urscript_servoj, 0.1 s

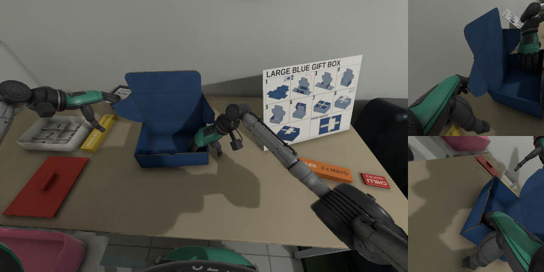R joints 42 14 -45 82 62 -79 -55, 463 19 819, 3 -6 -100, -9 99 -6, 82, tips 15 -2 124, 22 94 125, 4 95 124, -12 96 122, -28 97 106. L joints 12 48 10 101 81 -71 -29, 499 341 957, 13 -25 -96, -81 53 -24, 84, tips 15 2 124, 21 -96 125, 4 -96 125, -12 -96 122, -27 -97 106. Torso joints 282. Base. Head 3 45. Camera 116 5 1333, 65 4 -76, 6 -100 -1
servoj([0.7339, 0.2510, -0.7853, 1.4328, 1.0791, -1.3867, -0.9583]) # right
rq_move(37) # right
set_thumb([0.015, -0.002, 0.124]) # right
set_index([0.022, 0.094, 0.125]) # right
set_middle([0.004, 0.095, 0.124]) # right
set_ring([-0.012, 0.096, 0.122]) # right
set_little([-0.028, 0.097, 0.106]) # right
servoj([0.2037, 0.8331, 0.1790, 1.7578, 1.4184, -1.2316, -0.5130]) # left
rq_move(33) # left
set_thumb([0.015, 0.002, 0.124]) # left
set_index([0.021, -0.096, 0.125]) # left
set_middle([0.004, -0.096, 0.125]) # left
set_ring([-0.012, -0.096, 0.122]) # left
set_little([-0.027, -0.097, 0.106]) # left
set_torso([0.282])
set_base([0.000, 0.000, 0.0000])
set_head([0.0608, 0.7790])

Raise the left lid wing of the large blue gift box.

servoj([0.7381, 0.2450, -0.8033, 1.4106, 1.0537, -1.3853, -0.9520]) # right
rq_move(34) # right
set_index([0.021, 0.097, 0.125]) # right
set_middle([0.003, 0.096, 0.126]) # right
set_ring([-0.012, 0.097, 0.122]) # right
servoj([0.1151, 0.7779, 0.2389, 1.7936, 1.5517, -1.2589, -0.6986]) # left
set_little([-0.028, -0.097, 0.107]) # left
set_base([0.000, 0.000, -0.0001])
